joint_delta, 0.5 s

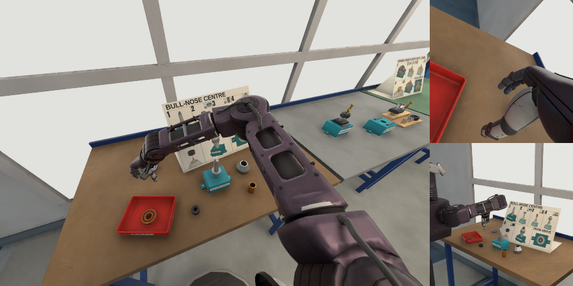R joints 98 15 -113 93 74 -37 37, 512 98 73, -1 0 -100, 61 80 -1, 61, tips 12 3 105, 20 77 106, 5 76 105, -8 34 55, -18 33 50. Torso joints 620. Base. Camera 129 -31 527, 69 -26 -67, -36 -93 0

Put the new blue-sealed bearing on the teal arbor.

R438429509236594508392501t500500500i500500500m500500500r500500500l500500500 T499 B500500500
